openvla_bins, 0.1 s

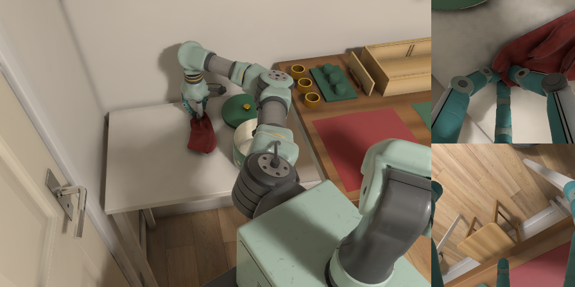R 464 165 799, 4 66 75, -49 -64 59, 142, tips 0 -82 147, 71 41 147, -71 41 147. L -61 -104 1242, 4 66 75, 29 71 -64, 6, tips 0 15 147, 8 -4 148, -9 -4 148. Base. Camera 884, -4 -66 -75

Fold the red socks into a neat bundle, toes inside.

128 128 128 128 128 128 255 128 128 128 128 128 128 128 128 128 128 127 127 128 128 128 13 128 123 125 122 132 123 134 132 123 128 128 128
